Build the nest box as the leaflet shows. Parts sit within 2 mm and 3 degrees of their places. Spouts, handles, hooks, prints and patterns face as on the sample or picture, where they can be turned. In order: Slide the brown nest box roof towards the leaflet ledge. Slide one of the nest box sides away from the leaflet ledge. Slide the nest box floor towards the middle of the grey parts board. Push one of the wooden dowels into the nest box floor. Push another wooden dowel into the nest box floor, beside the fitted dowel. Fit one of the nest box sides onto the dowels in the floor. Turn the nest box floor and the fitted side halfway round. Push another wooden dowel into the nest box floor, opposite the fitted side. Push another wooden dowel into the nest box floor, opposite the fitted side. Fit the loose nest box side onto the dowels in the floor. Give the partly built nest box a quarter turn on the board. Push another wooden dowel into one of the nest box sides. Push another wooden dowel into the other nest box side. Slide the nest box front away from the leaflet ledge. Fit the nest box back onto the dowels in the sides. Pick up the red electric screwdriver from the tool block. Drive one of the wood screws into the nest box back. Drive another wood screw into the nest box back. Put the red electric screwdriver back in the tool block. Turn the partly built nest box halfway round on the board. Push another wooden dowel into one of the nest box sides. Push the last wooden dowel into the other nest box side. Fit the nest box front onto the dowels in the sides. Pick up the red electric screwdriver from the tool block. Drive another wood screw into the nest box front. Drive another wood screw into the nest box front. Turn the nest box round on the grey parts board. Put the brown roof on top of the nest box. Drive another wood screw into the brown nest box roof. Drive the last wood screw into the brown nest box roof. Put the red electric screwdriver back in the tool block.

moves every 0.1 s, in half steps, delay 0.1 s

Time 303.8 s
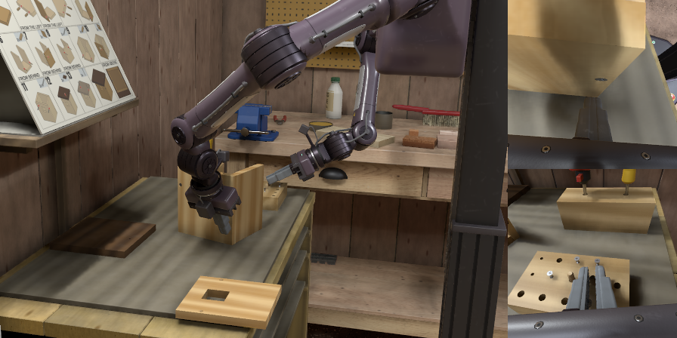C514 R516628717412547499498500600007e592532753 L490632623526586543586500448000e513525550

hold
R501498499
R501494499
R501486499
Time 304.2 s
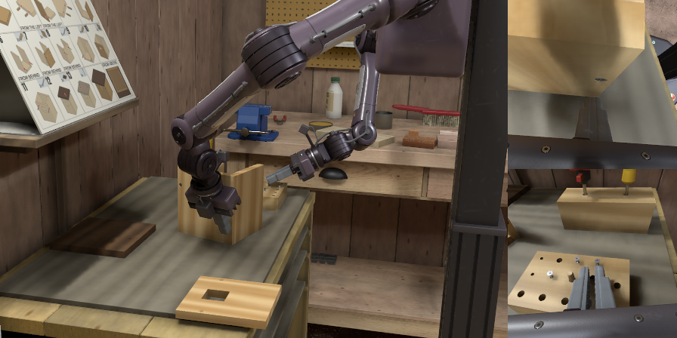C514 R516628717412547499498500600006e592531753 L490632623526586543586500448000e513525550

R501474499
R501466499
R500466497496502499500e525480514
R501468493490506496500
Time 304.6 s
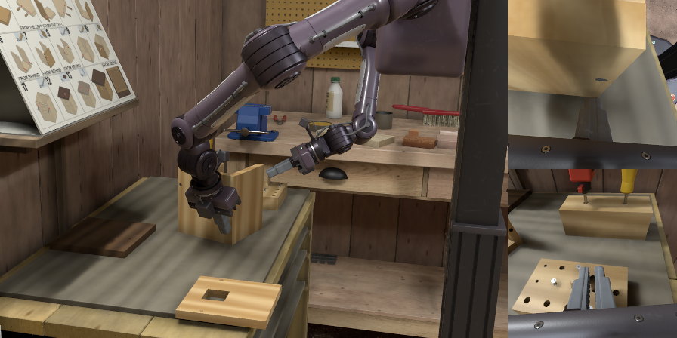C514 R516623717412547499499500600006e593528755 L490632623526586543586500448000e513525550

R499476486480512493500
R495484479470518489500
R494492476464522484500
R494494473462524482500
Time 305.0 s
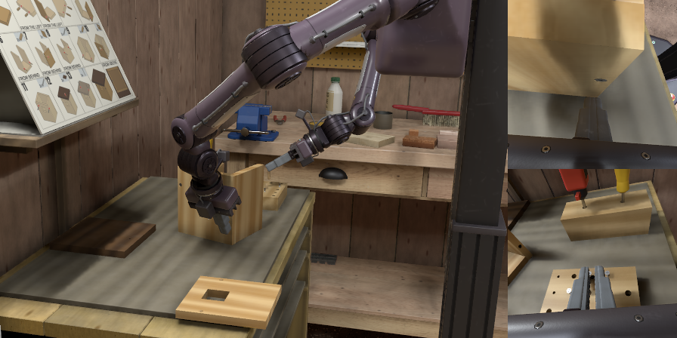C514 R515619714415553499510518598006e597524757 L490632623526586543586500448000e513525550

R496496472461526481500
R497494470461526481500
R497494468464528481500
R497496468464528481500
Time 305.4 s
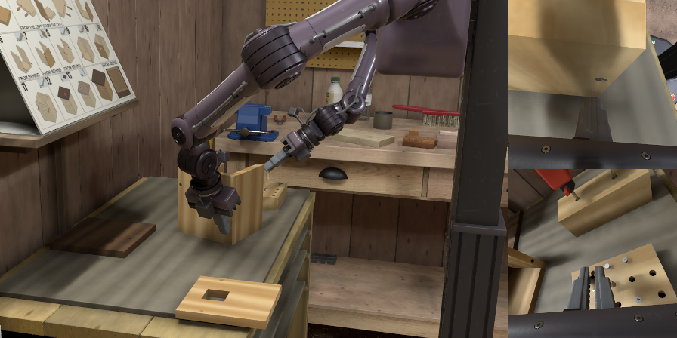C514 R514618708424564498533542585006e597522759 L490632623526586543586500448000e513525550

R500496467462528479500
R500496467463530478500
R501498466466530478500
R500498465466530478500
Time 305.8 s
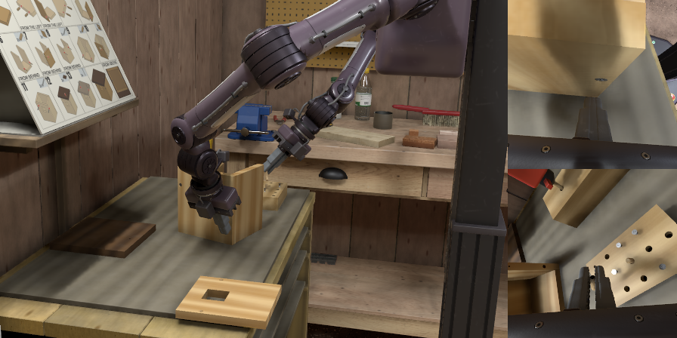C514 R513617701434575495557555561006e596521759 L490632623526586543586500448000e513525550

R500500465466532478500
R502502464468532476500e473506494
R502502464468532476500
R500502465468532476500
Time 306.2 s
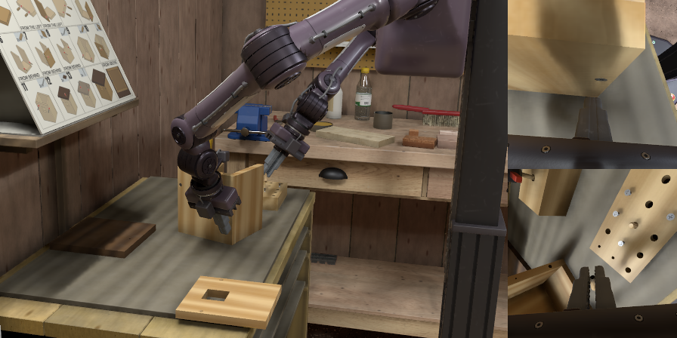C514 R513617693446583489578555530006e592522758 L490632623526586543586500448000e513525550

R500506465469532475500
R500508465469534475500
R500508465469534475500
R498510466469534475500
